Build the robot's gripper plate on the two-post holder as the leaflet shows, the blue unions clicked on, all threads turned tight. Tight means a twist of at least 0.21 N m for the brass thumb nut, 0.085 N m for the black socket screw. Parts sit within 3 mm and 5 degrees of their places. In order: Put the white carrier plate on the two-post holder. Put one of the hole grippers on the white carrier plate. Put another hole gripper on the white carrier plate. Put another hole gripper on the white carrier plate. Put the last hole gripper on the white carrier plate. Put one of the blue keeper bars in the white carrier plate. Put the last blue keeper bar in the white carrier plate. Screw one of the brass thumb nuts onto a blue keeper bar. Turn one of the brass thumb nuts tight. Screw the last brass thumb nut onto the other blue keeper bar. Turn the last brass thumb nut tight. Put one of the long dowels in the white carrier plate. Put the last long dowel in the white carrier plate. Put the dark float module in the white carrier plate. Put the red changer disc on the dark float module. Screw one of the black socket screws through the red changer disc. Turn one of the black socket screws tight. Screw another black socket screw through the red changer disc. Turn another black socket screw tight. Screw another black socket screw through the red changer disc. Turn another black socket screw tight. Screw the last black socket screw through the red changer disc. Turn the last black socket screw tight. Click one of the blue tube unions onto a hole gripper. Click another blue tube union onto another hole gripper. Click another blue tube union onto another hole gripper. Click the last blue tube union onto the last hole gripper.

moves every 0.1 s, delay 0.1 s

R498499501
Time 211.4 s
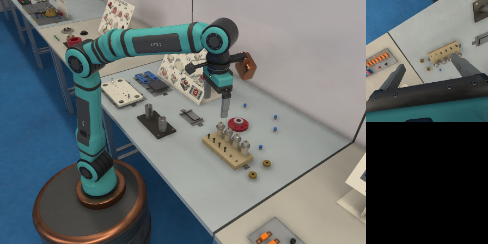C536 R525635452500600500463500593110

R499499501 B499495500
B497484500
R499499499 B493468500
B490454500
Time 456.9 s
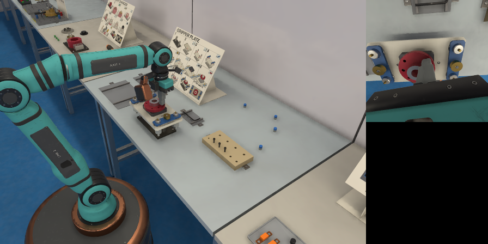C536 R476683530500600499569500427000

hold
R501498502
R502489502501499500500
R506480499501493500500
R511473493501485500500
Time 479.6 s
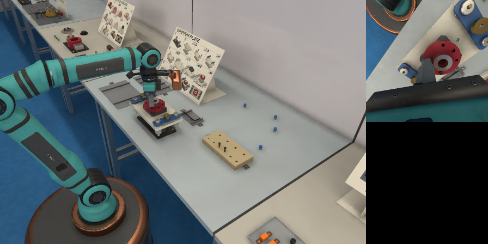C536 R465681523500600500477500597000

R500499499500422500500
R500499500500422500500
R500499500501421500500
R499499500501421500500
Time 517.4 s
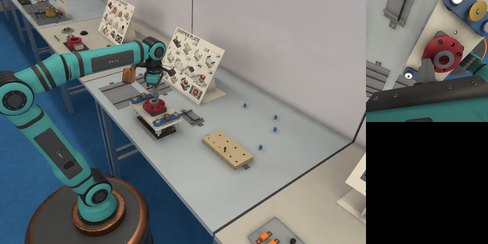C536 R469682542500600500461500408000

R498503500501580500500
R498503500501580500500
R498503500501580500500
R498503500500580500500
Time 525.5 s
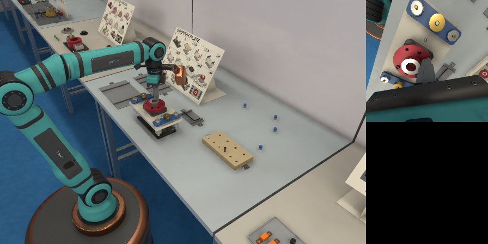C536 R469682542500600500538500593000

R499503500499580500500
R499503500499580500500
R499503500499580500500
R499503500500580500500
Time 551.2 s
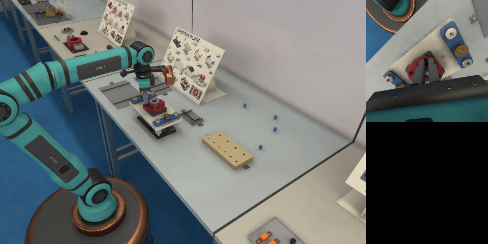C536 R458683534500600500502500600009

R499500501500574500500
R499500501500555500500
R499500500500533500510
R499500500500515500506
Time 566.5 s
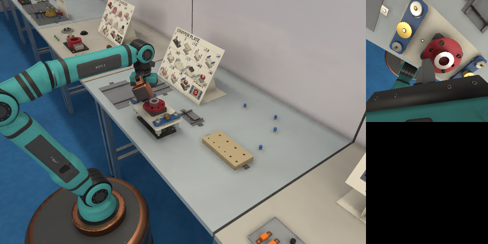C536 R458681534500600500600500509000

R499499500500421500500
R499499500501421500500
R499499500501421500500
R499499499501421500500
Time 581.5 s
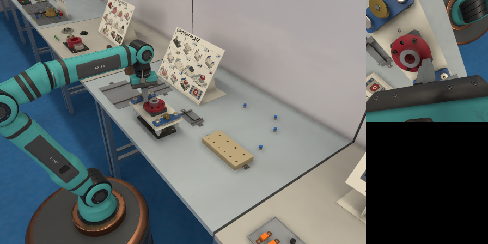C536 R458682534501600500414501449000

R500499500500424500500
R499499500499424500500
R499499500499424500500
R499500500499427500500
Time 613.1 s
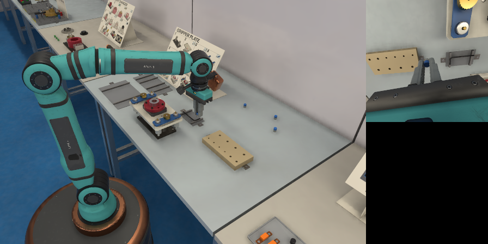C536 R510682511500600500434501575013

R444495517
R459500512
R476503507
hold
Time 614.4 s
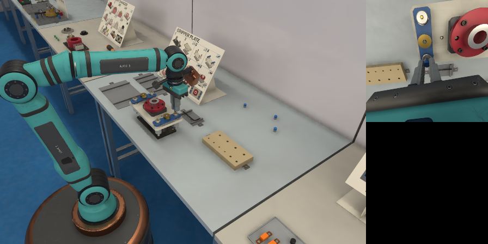C536 R491682517500600500434500575013

R499506500
R499507499
R499507499
R499507499
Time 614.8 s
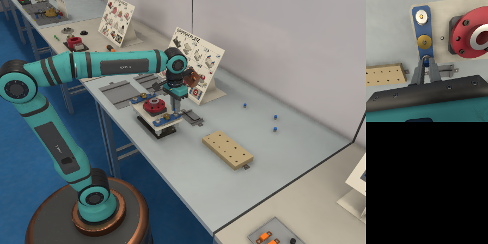C536 R491684517500600500434500575013

R499507500
R499509500
R499510500
hold
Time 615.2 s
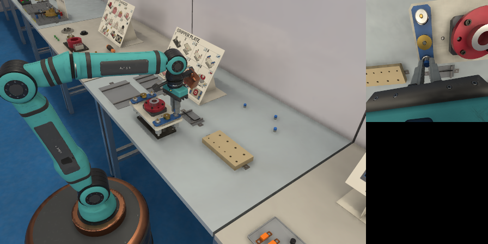C536 R491685517500600500434500576013

hold
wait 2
R499501499
R499497499
R499496499
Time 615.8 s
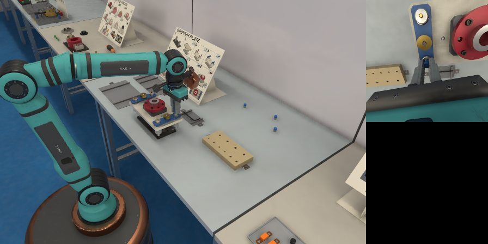C536 R491685517500600500434500575013

hold
hold
hold
R499499499
hold
hold
hold
R499499500500500500500
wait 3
R499499499500500500513
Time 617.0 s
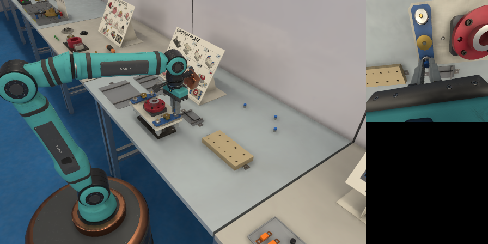C536 R491685517500600500434500576013

hold
hold
hold
R499497500
R499487500
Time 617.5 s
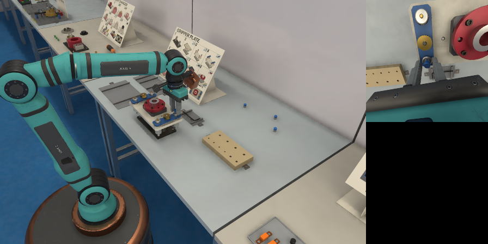C536 R491685517500600500434500575026

R501477501
R510473506500501500500
R521476513
R538486523500502500500
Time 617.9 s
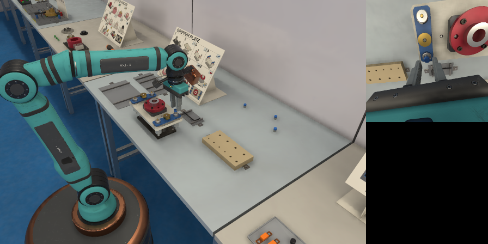C536 R494679518500600500435500576026

R551495531500502500504
R560503536500503500500
R564509539
R565514540500503500500
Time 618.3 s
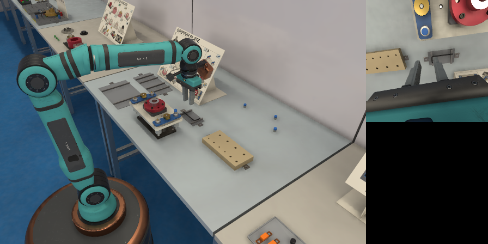C536 R510678528500600500437500578030

R566516540500503499500
R566518540500503499500
R566519539500503499500
R565520539
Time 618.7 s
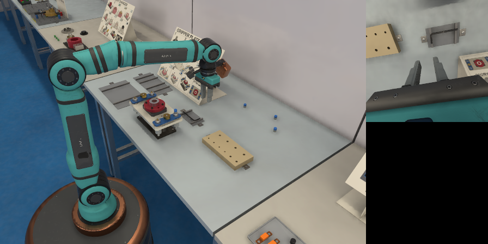C536 R531684540500600500439500579030

R565521539501503500500
R565521540
R565522540501503499500
R565523539500503499500
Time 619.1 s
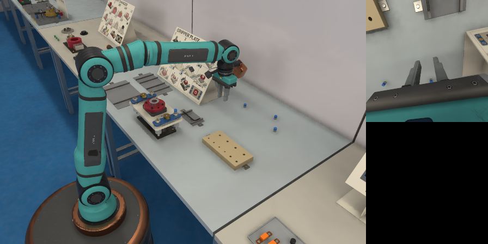C536 R551690552499600500441500581030

R564524538500503499500
R561526537
R556526534500502500500
R543525527
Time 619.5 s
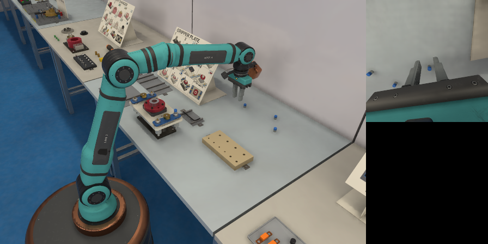C536 R568697562500600500444500583030

R530521518500502499500
R516513510
R507506504
hold
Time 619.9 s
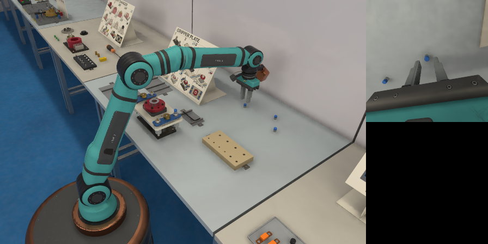C536 R578703568500600500445500584030

hold
hold
hold
R499507499
R499515499
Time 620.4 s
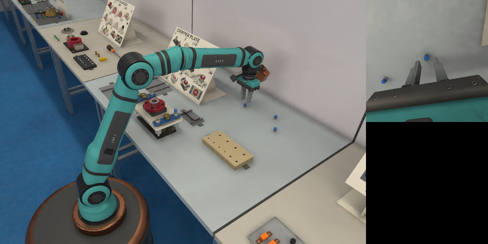C536 R578704568500600500445501584030

R499521499
R499521499
R500515499
hold
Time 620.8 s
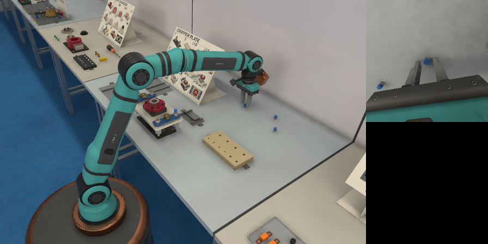C536 R578710568500600500445501584030

hold
R499500500501500500470
hold
hold
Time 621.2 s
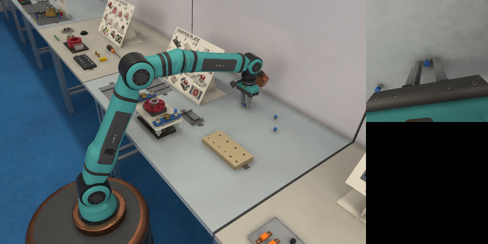C536 R578712568500600500445500584018

R499498500500500500500
hold
hold
R499499499
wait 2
R498489499
R494480498
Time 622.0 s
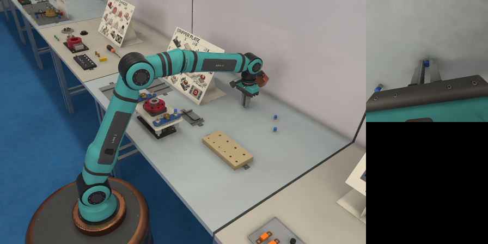C536 R578712568500600500445500584013

R482469493
R467464487
R453464482
R442466478
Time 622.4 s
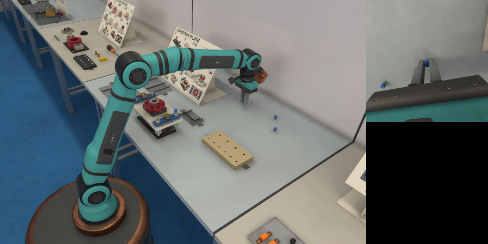C536 R573703566500600500445500584013

R436472475
R433476474
R432479474
R431480476
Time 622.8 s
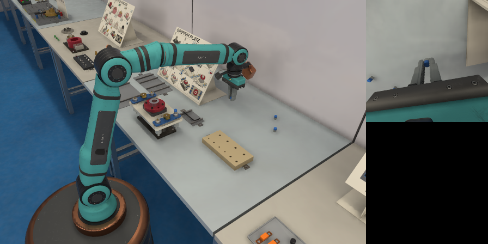C536 R554695559501600500445500584013

R429481479
R428481482
R427481486
R427481490
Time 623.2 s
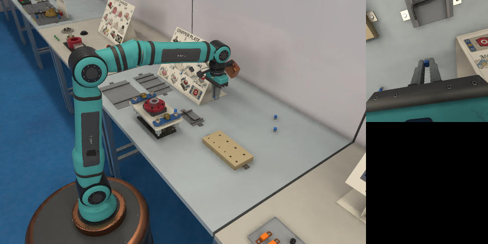C536 R533689553501600500445500584013

R427481494
R427482497
R427482502
R427482506
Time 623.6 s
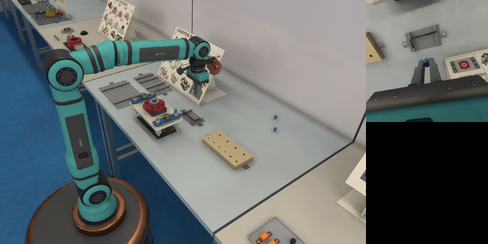C536 R511684551501600500445501584013

R427482510
R427482512
R427484514
R427487515
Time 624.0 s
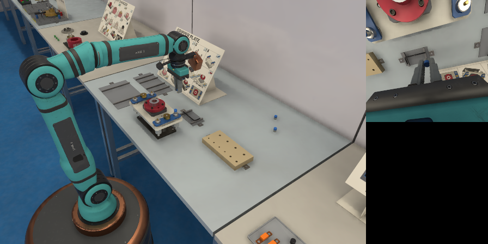C536 R491680554501600500445501584013

R430494515
R436501513
R451509510
R467514506
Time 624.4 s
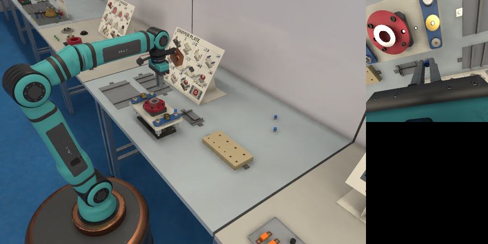C536 R468677559501600500445501584013

R483512504
hold
R497502501
hold
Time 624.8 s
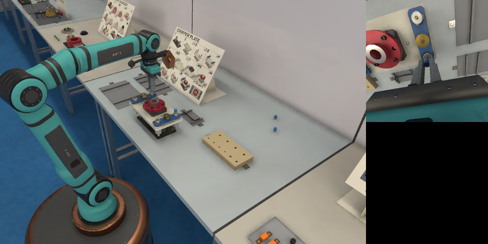C536 R462681560500600500445500584013

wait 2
R499500499
R498501499
R498503499
R499505499
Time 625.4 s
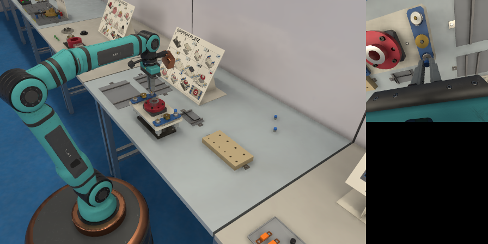C536 R462681560500600500445500584013

R499507499
R499507500
R499507500
R499510500
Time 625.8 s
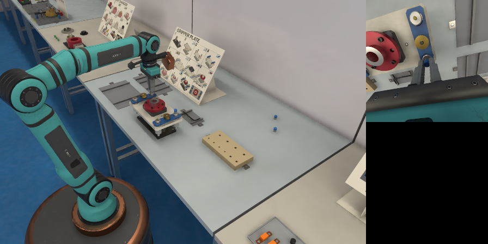C536 R462683560500600500445500584013

R499509499
R499509499
R499510499
hold
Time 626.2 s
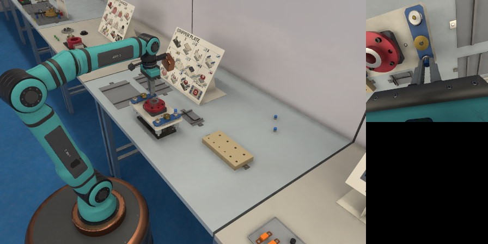C536 R462685561500600500445500584013

hold
hold
hold
R499501499
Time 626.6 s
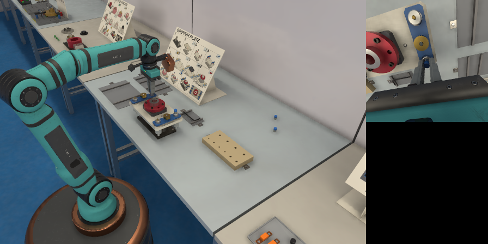C536 R462685561500600500445500584013

R499497499
R499496499
hold
hold
hold
R499499499
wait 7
R499499499500500500513
hold
hold
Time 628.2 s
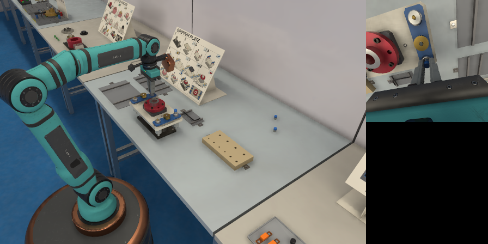C536 R462685560500600500445500584025

hold
R500497500
R500487500
R502477499
R511472496
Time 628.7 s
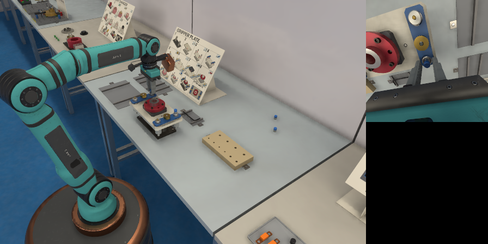C536 R462684560500600500445500584026

R523473492
R541481487
R556489483500500500504
R567498480
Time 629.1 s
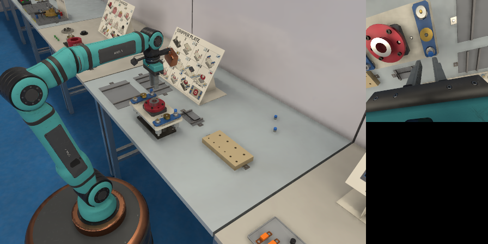C536 R470676558500600501445500584027

R572503479
R574507478
R575509477
R575511477
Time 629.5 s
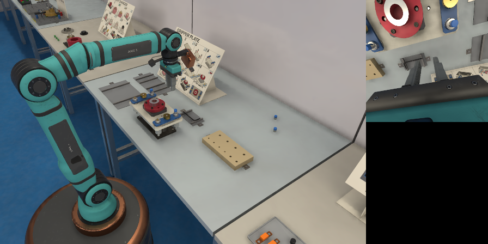C536 R491677552500600501445499584030

R575513477
R575513477
R575514477
R575514477
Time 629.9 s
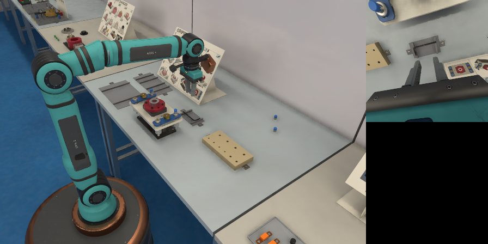C536 R514681545500600501445499584030

R574514477
R574514478
R574514478
R575514478
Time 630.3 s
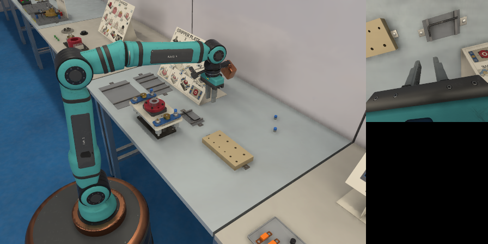C536 R537685539500600501445499584030

R575514478
R574514478
R574515478
R573515478
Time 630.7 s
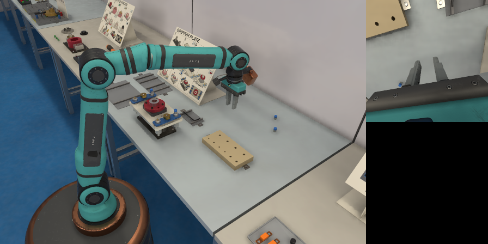C536 R559690532500600501445499584030

R573516478
R573516478
R572517479
R570519479
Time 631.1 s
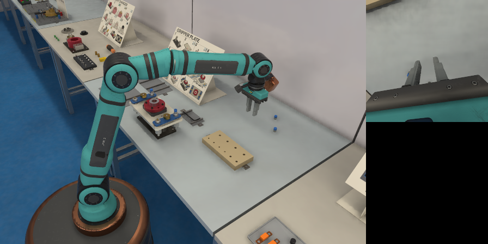C536 R582695525500600501445499584030

R563520481
R550520485
R534518490
R519512495
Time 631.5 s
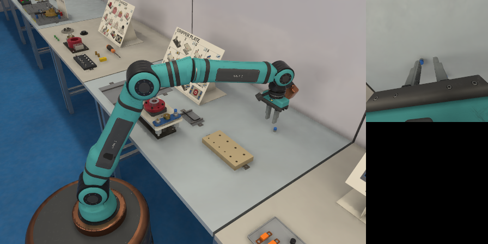C536 R601701520500600501445499584030

hold
hold
hold
hold
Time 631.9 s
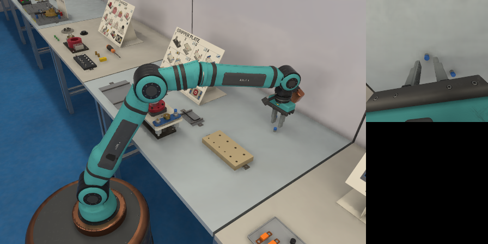C536 R604704519500600500445500584030

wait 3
R499498501
hold
hold
R498499501
R498506501
R498514500
R498520500
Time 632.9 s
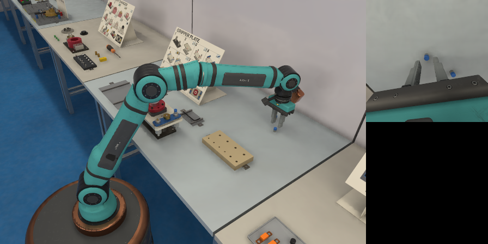C536 R604705519500600500445500584030

R499521500
R498515500
hold
hold
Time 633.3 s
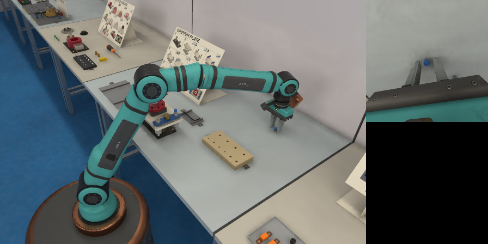C536 R604711519500600500445500584030

R499500500500500500470
hold
hold
hold
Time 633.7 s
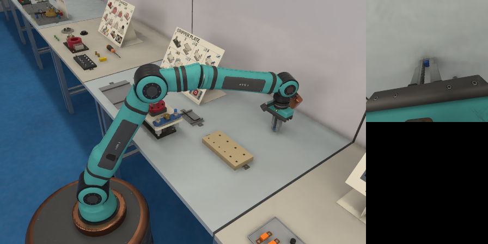C536 R604711519500600500445500584013

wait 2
R496489500
R491479500
R476469498
R459464496
R442465494
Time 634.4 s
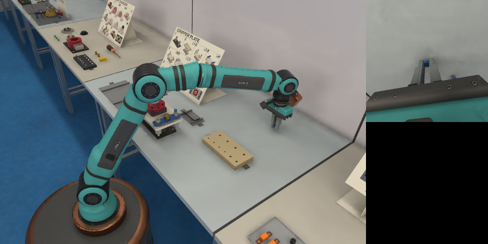C536 R602707519500600500445500584013

R431468493
R425472492
R423475492
R422477492
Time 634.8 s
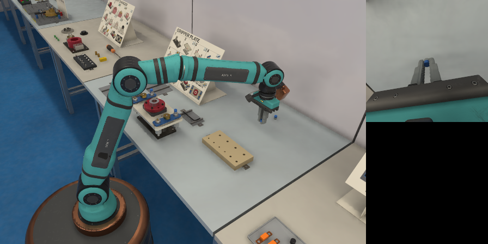C536 R581697516501600500445500584013

R421479492
R421480491
R421481491
R421482491
